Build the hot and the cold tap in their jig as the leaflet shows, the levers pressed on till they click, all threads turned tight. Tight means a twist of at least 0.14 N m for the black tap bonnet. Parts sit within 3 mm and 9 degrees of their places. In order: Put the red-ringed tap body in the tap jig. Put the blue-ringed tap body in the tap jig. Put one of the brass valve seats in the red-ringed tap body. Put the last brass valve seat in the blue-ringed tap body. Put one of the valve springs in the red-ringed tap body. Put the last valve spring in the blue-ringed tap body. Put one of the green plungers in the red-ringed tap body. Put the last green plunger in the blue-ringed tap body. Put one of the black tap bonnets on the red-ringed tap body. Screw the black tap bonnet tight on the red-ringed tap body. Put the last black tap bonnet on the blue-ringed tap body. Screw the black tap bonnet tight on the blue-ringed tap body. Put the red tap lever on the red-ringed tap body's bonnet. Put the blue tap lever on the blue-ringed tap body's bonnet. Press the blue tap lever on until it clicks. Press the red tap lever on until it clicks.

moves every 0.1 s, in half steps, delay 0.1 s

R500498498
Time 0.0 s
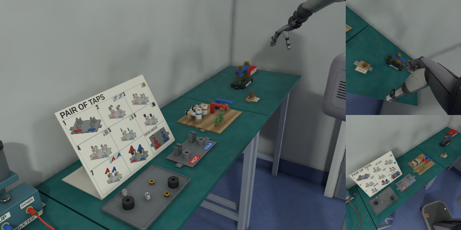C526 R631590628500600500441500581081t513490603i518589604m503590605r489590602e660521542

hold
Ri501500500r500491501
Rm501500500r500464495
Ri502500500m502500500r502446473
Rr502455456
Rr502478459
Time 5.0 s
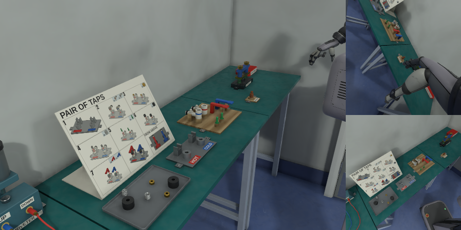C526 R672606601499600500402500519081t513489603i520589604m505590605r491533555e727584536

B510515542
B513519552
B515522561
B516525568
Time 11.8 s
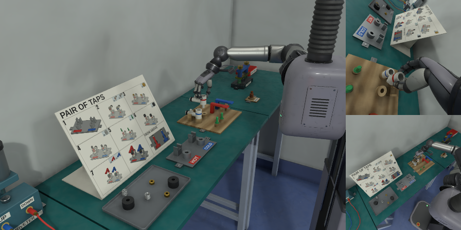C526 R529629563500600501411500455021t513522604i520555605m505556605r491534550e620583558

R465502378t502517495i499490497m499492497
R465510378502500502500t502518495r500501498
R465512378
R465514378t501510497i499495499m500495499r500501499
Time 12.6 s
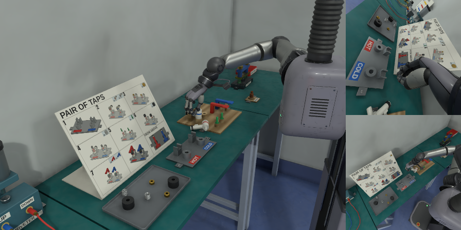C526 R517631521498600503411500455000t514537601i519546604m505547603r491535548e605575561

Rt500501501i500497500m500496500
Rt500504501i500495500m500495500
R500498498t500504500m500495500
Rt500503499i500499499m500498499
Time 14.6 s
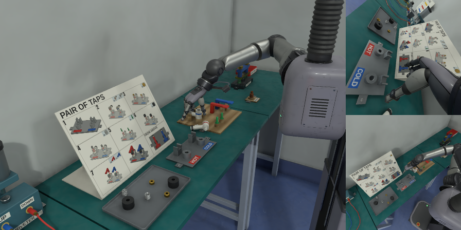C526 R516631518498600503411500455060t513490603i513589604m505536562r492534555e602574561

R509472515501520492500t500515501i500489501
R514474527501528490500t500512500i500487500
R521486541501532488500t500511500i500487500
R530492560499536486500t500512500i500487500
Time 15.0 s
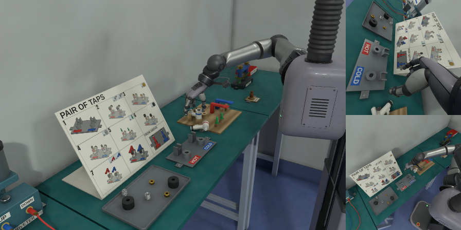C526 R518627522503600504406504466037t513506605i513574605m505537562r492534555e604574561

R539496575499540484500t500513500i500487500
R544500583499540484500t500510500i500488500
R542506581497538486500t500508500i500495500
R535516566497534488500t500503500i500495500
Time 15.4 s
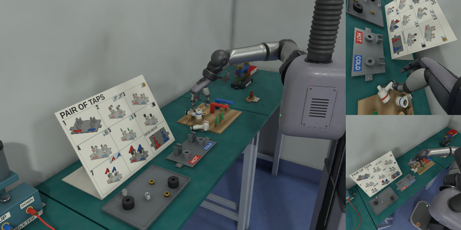C526 R525627536513599501401513490017t513519605i513559605m505537562r492534555e613578560

R525528546497528490500i500499500
R514540525499520492500t500504499i500494499
R505550512500512494500t500501500i500499500
R500552504500508496500t500507498i500493498m500500499
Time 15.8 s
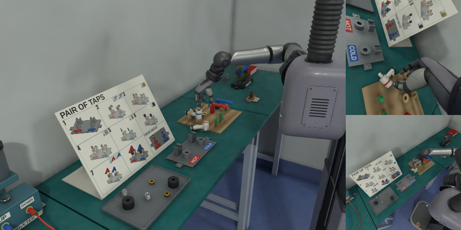C526 R530633544519598496402519506011t513522604i513556605m505537562r492534555e618582559

R500554500500508496500t500501500i500501500m501500500
R500550498500508498500t500499500
R498544498500506498500m500500501
R500528498500504498500
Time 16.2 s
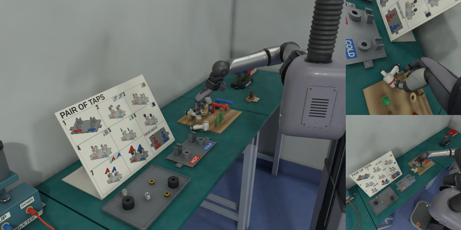C526 R530642544520598495403521511010t513524604i513555605m506537562r492534555e616581559

R500512498
R500502498
hold
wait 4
R499510486502498502500
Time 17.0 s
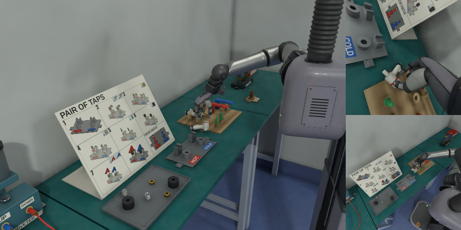C526 R530645544521598494403522512011t513522604i513556605m505536563r492534555e615581559

R498522476502496502500
R500530468504496502500
R500530468504496502500
R500530476
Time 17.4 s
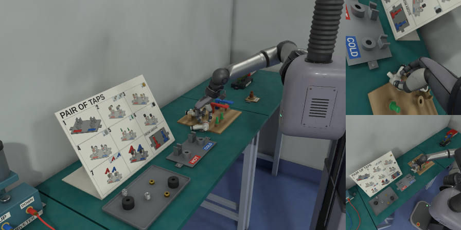C526 R530649540520598496403521510011t513522604i513556605m505536563r492534555e613580560

R499528484
R499520492
hold
hold
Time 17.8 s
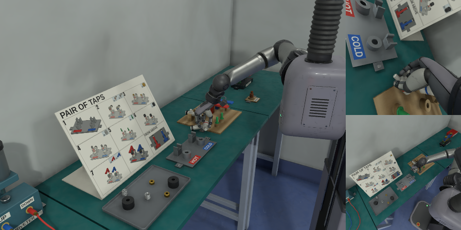C526 R530654538520598497402520510011t513522604i513556605m505536563r492534555e610579560

hold
R500500498
R500504498
R500508498
R498510498
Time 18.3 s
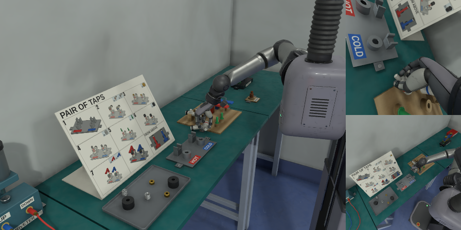C526 R530654538520598497402520510011t513522604i513556605m505536563r492534555e610579560

R498508498
hold
hold
hold
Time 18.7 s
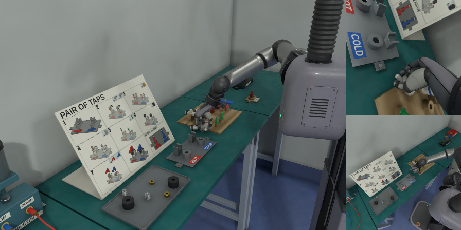C526 R530656538520598497402520510011t513522604i513556605m505536563r492534555e609579561

Rt500505500i500497500
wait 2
Rt500504500i500497500
Rt500504500i500497500
Ri500497500
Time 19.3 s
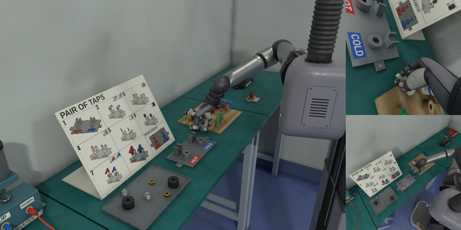C526 R530656538520598497402520510005t513527604i513553605m505536563r492534555e609579561

Rt500504500i500496500
Rt500503499i500497499
Rt500509497i501492497m500500498r500500498
Rt501514494i502487494m500500497
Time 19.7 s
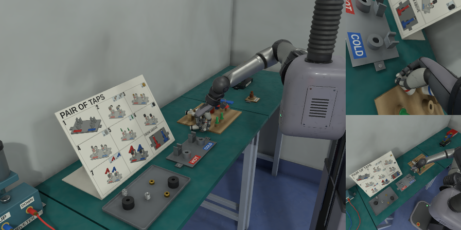C526 R530656538520598497402520510002t513530605i513551605m505536563r492534555e609579561

Rt501514494i502487495r500500497
Rt501514495i502487495m500500497
Rm500500497r500500498
Rr500500498
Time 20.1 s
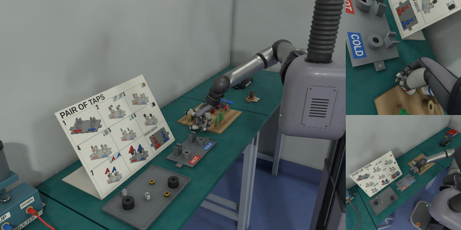C526 R530656538520598497402520510000t513531604i513550604m505537560r492534552e609579561

Rm500500497r500500498
hold
R498492500500498500500m500500497r500500498
R490472501500498502500
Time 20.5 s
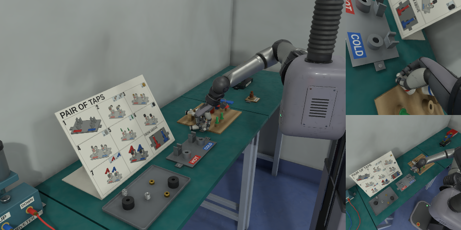C526 R530656538520598497402520510000t513531604i513550604m505537556r492534550e609579561

R472460502500498506500
R448464504503498510500t502513495m500501498r500501499
R424478505503498512500
R406488509503498512500
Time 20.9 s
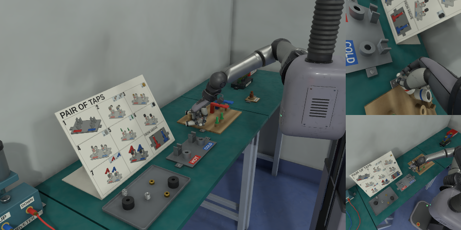C526 R524650539516599498402516508000t513531604i513550604m505537554r492534548e608578561

R398494509501498512500r499501499
R394498509501498512500
R398500509501498512500e415488488
R406500509501498512500
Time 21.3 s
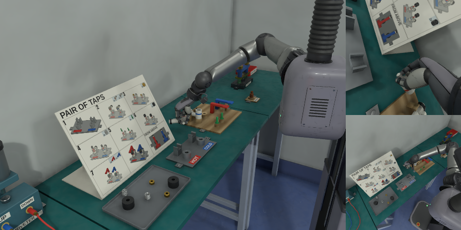C526 R505649541509600499401509507000t513531604i513550604m505538553r491536547e592572560

R424504505501500512500
R446506504503500512500
R470508502503498510500
hold
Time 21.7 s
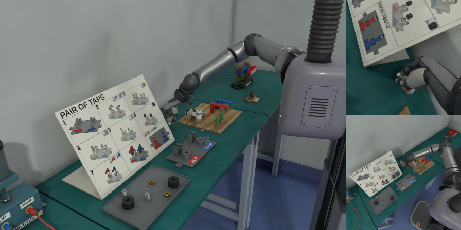C526 R492650542502600500400502507000t513531604i513550604m505538553r491536547e579572558

R496500500500500504500
hold
hold
hold
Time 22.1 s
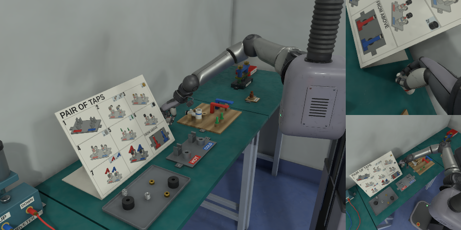C526 R490651542500600500400500506000t513531604i513550604m505538553r491536547e578572557

hold
hold
R504498498
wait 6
R502510498504498502500
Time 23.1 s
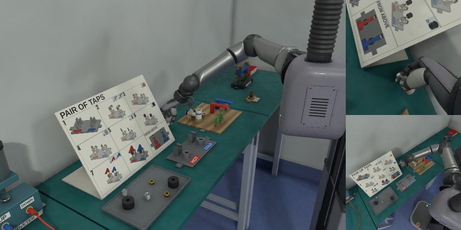C526 R491651542500600500400500506000t513531604i513550604m505538553r491536547e579572558

R502522498508498501500
R502530496510498501500
R500528496508498501500
R500518496506498502500
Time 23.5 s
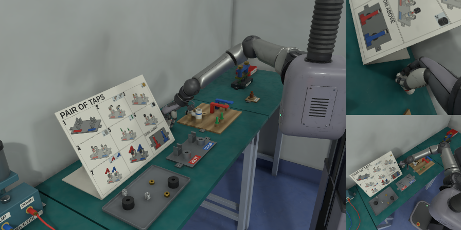C526 R491655542499600504400499505000t513531604i513550604m505538553r491536547e578574557

hold
hold
R502498498
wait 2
R502502498
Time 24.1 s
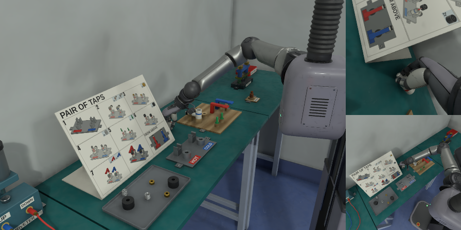C526 R491657542499600506400498504000t513531604i513550604m505538553r491536547e577575557

R500508498
R500508498
hold
hold
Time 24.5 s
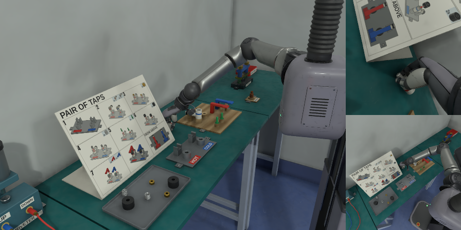C526 R491658542499600506400498504000t513531604i513550604m505538553r491536547e576575557

Rt502512496i502489496r500501500
Rt501505499i501495499
Rt500499500i500501500r500499500
Rt500498500i500502500r500499500
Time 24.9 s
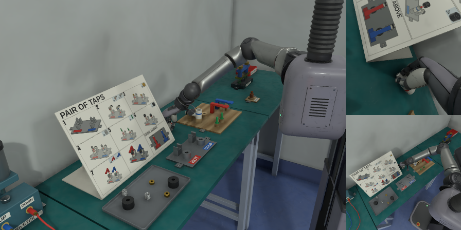C526 R491658542499600506400498504001t513531604i513551605m505538553r491536547e576575557

Rt500497500i500503500
Rt500497500i500503500
hold
Rt500496500i500501500m500499504r500499504
Rt500496500m500500505
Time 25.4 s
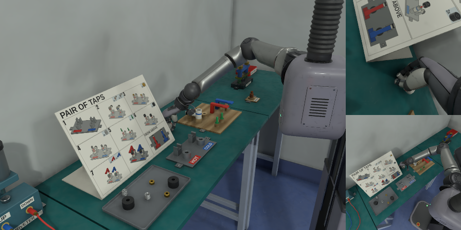C526 R491658542499600506400498504007t513527604i513554605m505538553r491535547e576575557

R502490498i499501500m500500505r500500505
R502480498t500498500m500500504r501499505
R502470502m500500503
R500468506
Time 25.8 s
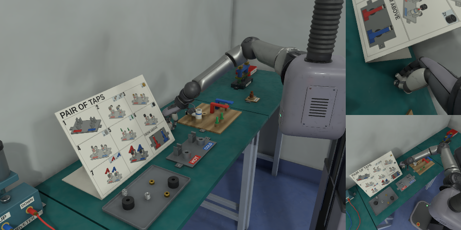C526 R491656542499600506400498504010t513524604i513556605m505537559r492534554e577575557

R501468514m500500502r500500501
R502468522
R502468526
R502472524m500500501
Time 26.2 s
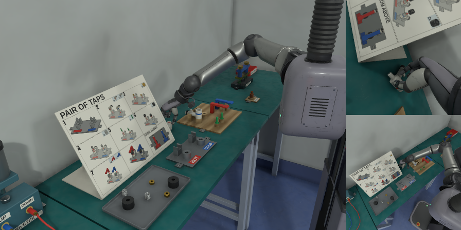C526 R491650545499600506400498504010t513523604i512556605m506537561r492534555e579572558

R501480516m500500501
hold
hold
hold
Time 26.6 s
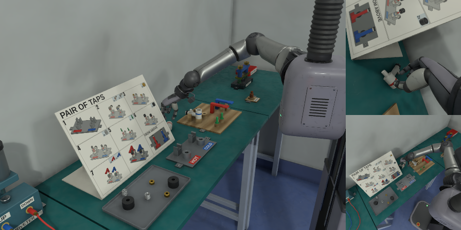C526 R491647548499600506400498504010t513523604i512556605m506537562r492534555e581571558

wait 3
R502488500490500501500t500490500i500509500
R502480504480500499500
R501476512470500500500
R499480516464498499500
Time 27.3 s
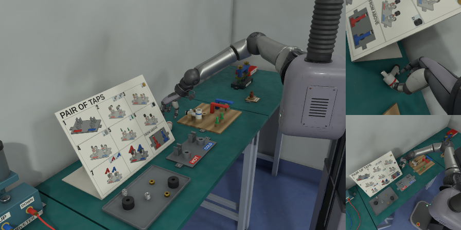C526 R492646549499600499400499504022t513516604i512563605m506537562r492534555e582571559

R499486518464498501500
R499492516468498500500
R499496518468500500500m500500501
R500498522466500498500
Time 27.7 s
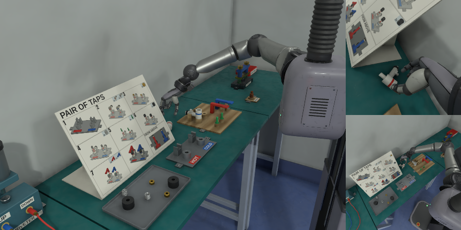C526 R491643552499597477400500504025t512514604i512565605m506537562r492534555e584573559

R500498524464500499500
R500500524462498501500
R498500522466498502500
R499504520468500500500
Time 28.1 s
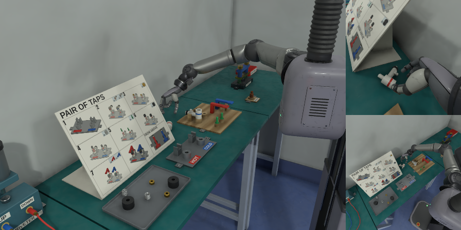C526 R491643556500590456400502503025t512513604i512565605m506537563r492534555e582578559

R499510518470500498500
R499518516468500498500
R499528510472500500500
R500540504476500502500
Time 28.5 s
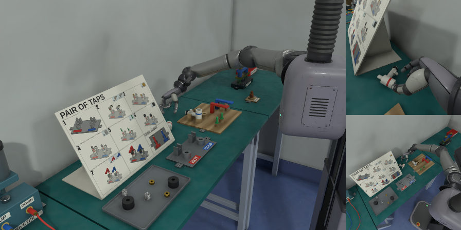C526 R491645559501579439400503503025t512513604i512565605m506537563r492534555e577584557

R502544500480500499500
R502542500484500499500
R500528500
R500512498496500500500
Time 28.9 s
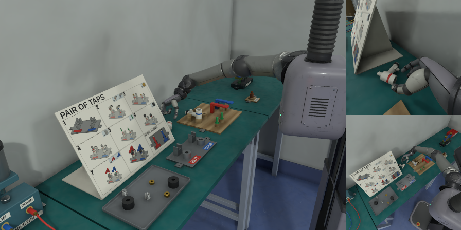C526 R491653559501571430400503502025t512513604i512565605m506537563r492534555e570592552

hold
R502498498
hold
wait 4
R501494484502500498500
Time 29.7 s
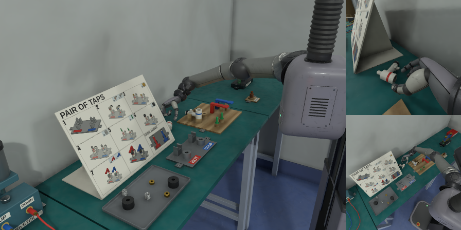C526 R491654559501570429400503502025t512513604i512565605m506537563r492534555e568594551

R500494472504502496500
R500500468
R502510474
R501510484
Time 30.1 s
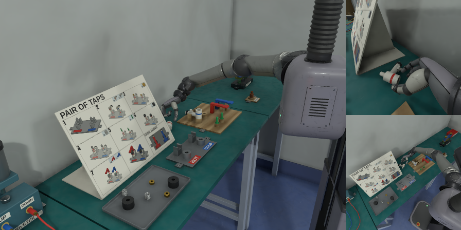C526 R491654556502571430400505503025t512513604i512565605m506537563r492534555e571592553

hold
hold
hold
R500500498
R500504498
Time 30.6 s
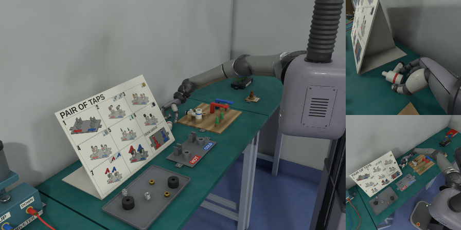C526 R491655554501571430400505503025t512513604i512565605m506537563r492534555e572592553

R500508498
R502510498
R502508498
hold
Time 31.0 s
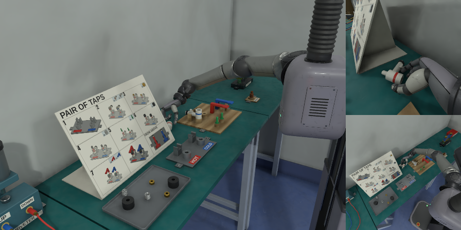C526 R491657554502571430400505503025t512513604i512565605m506537563r492534555e571593553

hold
hold
Rt500505500i500496500
hold
Ri500496500
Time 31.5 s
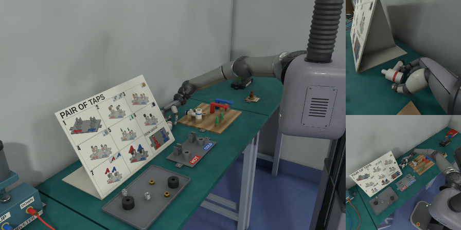C526 R491657554501571430400505503022t513515604i512563605m506537563r492534555e571593552

Rt500504500i500496500
Rt500503500i500496500
Rt500503500i500496500
Rt500503500i500496500
Rt500501500i500499500
